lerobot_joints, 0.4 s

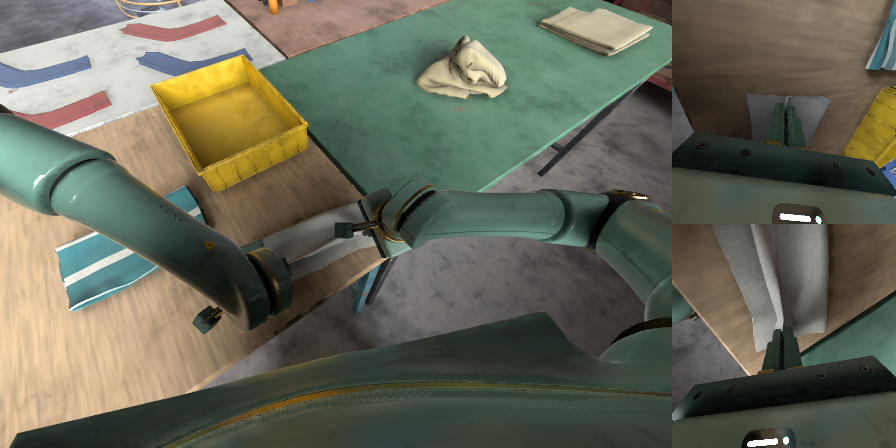R joints 52 44 -74 136 64 -109 11, 395 -129 818, 41 12 -90, 87 24 43, 3. L joints 101 11 -125 134 83 -106 91, 341 86 817, 42 12 -90, 87 23 43, 3. Torso joints 272. Base. Camera 158 -13 1290, 48 -10 -87, -20 -98 0
{"right_j1.pos": 52.2, "right_j2.pos": 43.6, "right_j3.pos": -73.7, "right_j4.pos": 135.8, "right_j5.pos": 64.4, "right_j6.pos": -108.8, "right_j7.pos": 11.3, "right_grip.pos": 3, "left_j1.pos": 100.5, "left_j2.pos": 11.0, "left_j3.pos": -125.0, "left_j4.pos": 134.3, "left_j5.pos": 83.0, "left_j6.pos": -105.6, "left_j7.pos": 90.6, "left_grip.pos": 2, "t1.pos": 272.2, "forward.pos": 0.0, "left.pos": 0.0, "turn_left.pos": 0.0}

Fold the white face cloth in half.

{"right_j1.pos": 52.4, "right_j2.pos": 43.5, "right_j3.pos": -73.6, "right_j4.pos": 136.0, "right_j5.pos": 64.7, "right_j6.pos": -109.5, "right_j7.pos": 11.9, "right_grip.pos": 5, "left_j1.pos": 100.6, "left_j2.pos": 11.3, "left_j3.pos": -124.9, "left_j4.pos": 134.5, "left_j5.pos": 83.0, "left_j6.pos": -105.4, "left_j7.pos": 90.6, "left_grip.pos": 4, "t1.pos": 271.9, "forward.pos": 0.0, "left.pos": 0.0, "turn_left.pos": 0.0}
